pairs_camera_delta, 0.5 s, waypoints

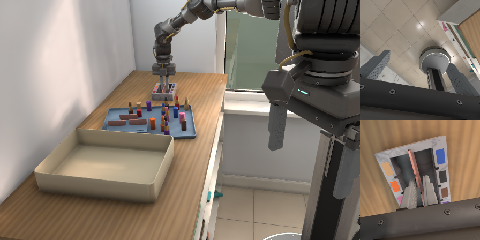R -76 -166 1688, 3 89 46, 99 3 -11, 13. L 169 56 445, 3 89 46, -43 -40 81, 110. Base. Camera 1519, -3 -89 -46

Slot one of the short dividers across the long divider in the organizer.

R: position x=-5 y=-69 z=-46 rotation rx=-0.2 ry=-3.2 rz=-1.6 grip=+1 | L: position x=+0 y=+0 z=+0 | base forward=+0 left=+0 turn_left=+0.0
